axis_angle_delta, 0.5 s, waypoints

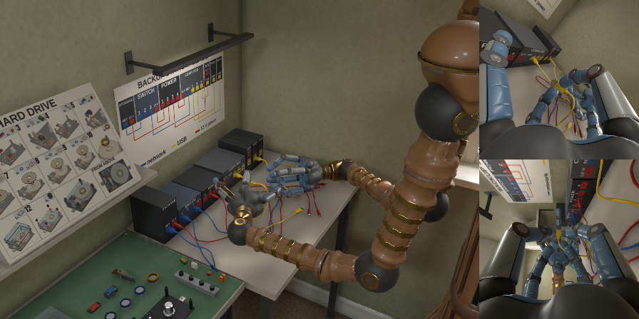R 636 -78 133, 75 66 0, -47 53 -71, 43, tips 0 -31 179, 31 0 179, 0 31 179, -31 0 179. L 691 0 134, 43 -90 -1, 0 0 100, 10, tips 0 14 162, 116 0 177, 0 -15 162, -116 0 177. Base. Camera -11 1209 1011, 45 -74 -49, -85 -52 0

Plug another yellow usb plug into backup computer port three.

right position: 0.2 2.1 0.2; rotation: 0.21 -0.35 -0.91 0.9; gripper: 2.9; thumb: 0.0 0.8 0.0; index: -0.7 0.0 0.0; middle: 0.0 -0.8 0.0; ring: 0.7 0.0 0.0
left position: 0.0 0.0 0.0; rotation: 0.70 0.07 0.71 0.1; gripper: 0.0; thumb: 0.0 -1.3 -1.0; index: 0.0 0.0 0.0; middle: 0.0 2.0 -1.6; ring: -0.1 0.0 0.0
base: 0.0 0.0 0.0
